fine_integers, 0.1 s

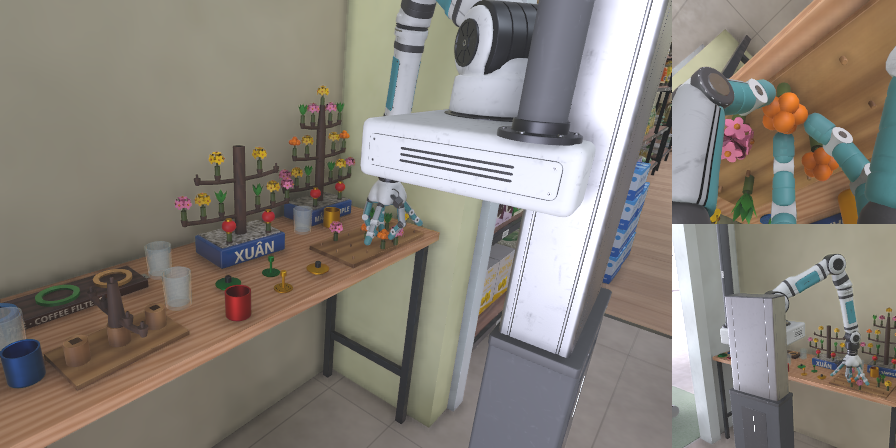R 394 -275 62, 0 0 -100, 99 -14 0, 33, tips 0 -24 146, 109 -35 133, 14 20 146, -15 20 146, -112 -36 130. Base. Camera -183 727 500, 56 -75 -34, -79 -61 5
39363,-27490,6207,23729,20572,28,3316,0,-2402,14625,10925,-3502,13260,1444,2002,14616,-1493,2011,14616,-11237,-3634,12969,0,0,0

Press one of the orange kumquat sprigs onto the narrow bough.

39356,-27542,6171,23724,20570,31,3051,0,-2463,14653,11322,-3617,12859,1360,1834,14612,-1466,2080,14635,-11364,-3662,12921,-11,21,0
